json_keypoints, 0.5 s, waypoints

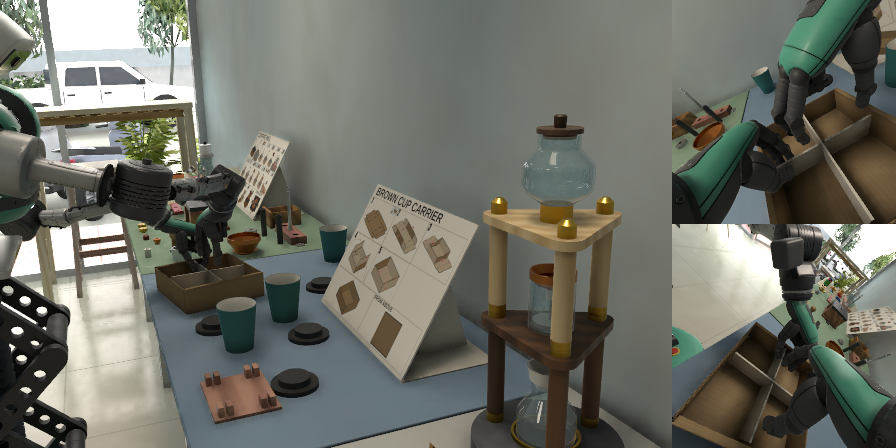R 475 76 101, 0 0 -100, -20 98 0, 77, tips 16 1 124, 23 93 125, 7 92 124, -10 40 66, -21 39 59. L 456 163 55, 12 -24 -96, -98 -15 -9, 3, tips 15 -37 125, 24 -56 125, 6 -54 126, -10 -43 56, -22 -42 51. Base. Camera 251 -1436 557, 33 91 -25, 94 -35 -4
{"right": {"points": [475.5, 75.5, 221.5, 484.5, 28.5, 101.3, 465.5, 123.2, 101.7], "thumb": [16.0, 1.0, 123.9], "index": [23.0, 92.9, 124.5], "middle": [6.7, 92.2, 124.4], "ring": [-9.8, 40.4, 66.0], "little": [-21.4, 39.5, 59.1]}, "left": {"points": [441.2, 191.0, 170.2, 444.8, 160.9, 53.6, 467.1, 164.4, 55.6], "thumb": [14.9, -36.9, 124.7], "index": [23.8, -55.5, 125.1], "middle": [5.6, -53.7, 126.3], "ring": [-10.0, -43.0, 55.9], "little": [-21.9, -41.9, 50.7]}, "base": [0.0, 0.0, 0.000]}

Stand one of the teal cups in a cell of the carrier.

{"right": {"points": [532.0, -28.1, 248.2, 517.7, -83.7, 127.9, 544.5, 29.2, 128.5], "thumb": [15.2, -9.2, 123.2], "index": [23.5, 103.7, 125.4], "middle": [6.2, 103.6, 125.0], "ring": [-9.8, 40.4, 66.1], "little": [-21.2, 39.5, 58.8]}, "left": {"points": [439.8, 193.4, 198.4, 423.4, 160.6, 80.0, 485.0, 169.6, 85.4], "thumb": [14.8, -15.1, 124.2], "index": [23.8, -78.7, 125.1], "middle": [5.7, -77.7, 125.1], "ring": [-10.0, -40.7, 63.6], "little": [-21.5, -39.9, 56.5]}, "base": [0.1, 0.0, 0.000]}
